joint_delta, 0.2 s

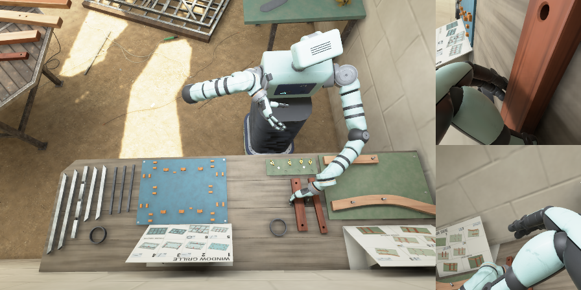R joints 75 90 -7 141 -114 72 -71, 376 -117 1271, 23 91 -35, 97 -25 -1, 81, tips 13 -10 103, 18 89 104, 3 90 105. L joints 73 29 -53 69 84 -54 -39, 664 5 866, 54 2 -84, -3 100 0, 57, tips 13 -5 104, 20 -75 106, 6 -73 106. Torso joints 199. Base. Camera 819 -346 2136, -36 -4 -93, 1 100 -5

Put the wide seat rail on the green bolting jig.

R501500499500500500500500 L500500500500500500500492t500495500i501502500m500505500 B500500500
